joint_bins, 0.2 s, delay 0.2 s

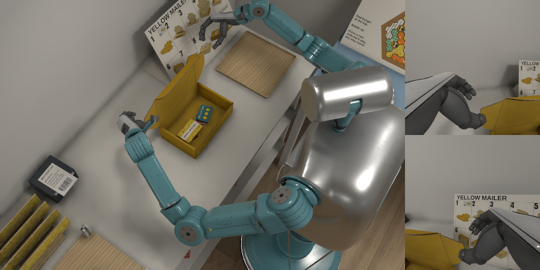R joints 56 31 -19 89 59 -75 47, 631 -200 1037, 5 70 -71, 99 -15 -8, 46, tips 15 16 124, 21 77 125, 4 77 125. L joints 55 32 -19 90 58 -75 49, 630 200 1038, 6 -70 -71, -98 -16 8, 46, tips 15 -17 124, 21 -77 125, 4 -78 125. Torso joints 289. Base. Camera 42 718 2365, 26 -39 -88, -82 -57 1

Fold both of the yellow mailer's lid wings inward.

124 121 123 127 119 134 132 86 128 133 128 128 124 128 128 123 128 124 121 123 127 119 134 133 85 128 124 128 128 131 128 128 133 128 128 128 128 128
